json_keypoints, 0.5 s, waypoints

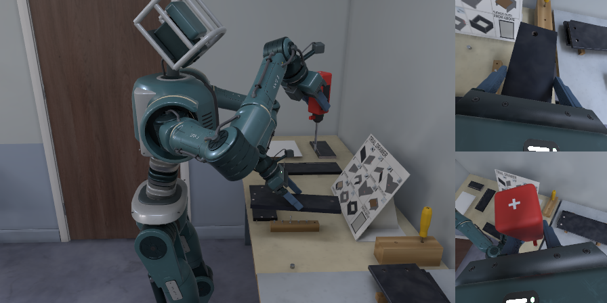R 429 -191 554, 58 42 -70, 58 -81 0, 42. L 424 -42 193, 70 -11 -71, -16 -99 1, 95. Base. Camera 170 -1230 829, 2 93 -36, 100 -2 -1
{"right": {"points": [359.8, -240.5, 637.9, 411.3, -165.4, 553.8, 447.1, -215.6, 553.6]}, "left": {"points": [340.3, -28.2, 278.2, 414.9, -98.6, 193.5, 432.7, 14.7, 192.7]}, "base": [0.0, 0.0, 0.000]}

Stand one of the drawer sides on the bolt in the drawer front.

{"right": {"points": [359.5, -240.9, 638.7, 413.9, -169.6, 554.9, 444.1, -211.9, 554.6]}, "left": {"points": [351.5, -26.6, 288.5, 428.0, -92.8, 205.4, 434.8, 11.1, 194.8]}, "base": [0.1, 0.1, 0.000]}
